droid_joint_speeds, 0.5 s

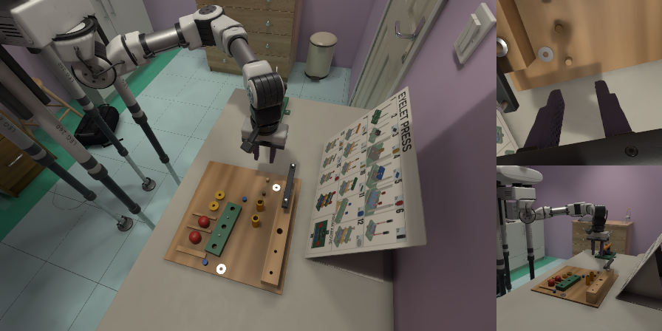R joints -38 97 89 95 83 91 34, 768 -89 119, 0 0 -100, -100 2 0, 34. Torso joints 611. Base. Camera 851 -489 639, -19 56 -81, 97 26 -5

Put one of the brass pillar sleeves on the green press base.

[0.48, -0.08, 0.12, -0.29, 0.08, -0.09, -0.19, 0.69, 0.000, 0.000, 0.000, 0.000]
